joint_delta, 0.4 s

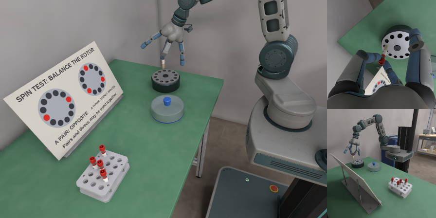R joints 61 -52 14 104 -13 39 -105, 609 -157 147, 40 12 -91, -28 96 0, 11, tips 0 -15 157, 99 0 156, 0 15 157, -99 0 156. Torso joints 588. Camera 218 687 610, 33 -68 -65, -91 -40 -4

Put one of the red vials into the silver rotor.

R506514518494494490491489t500509495i500500500m500484491r500500500
